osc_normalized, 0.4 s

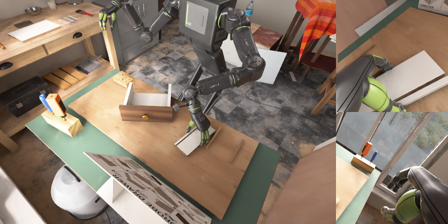R 490 -359 1099, 43 19 -88, 86 22 46, 40, tips 15 20 124, 23 74 125, 6 74 125, -10 40 66, -22 39 60. L 525 440 851, 17 1 -99, 1 -100 -1, 79, tips 15 0 125, 24 -94 126, 6 -94 125, -10 -40 59, -21 -39 54. Base. Camera 970 724 1594, -45 -49 -74, -75 66 1

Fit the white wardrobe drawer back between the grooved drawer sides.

[-0.154, -0.032, -0.018, 0.265, 0.234, 0.165, 0.16, 0.000, 0.000, 0.000, 0.000, 0.000, 0.000, 0.000, 0.000, 0.000, 0.000, 0.000, 0.000, 0.000, 0.000, 0.000, -0.013, -0.015, 0.281, -0.026, -0.018, -0.023, -0.33, 0.000, 0.000, 0.000, 0.000, 0.000, 0.000, 0.000, 0.000, 0.000, -0.005, -0.010, -0.011, -0.002, -0.006, -0.007, 0.000, 0.000, 0.000]
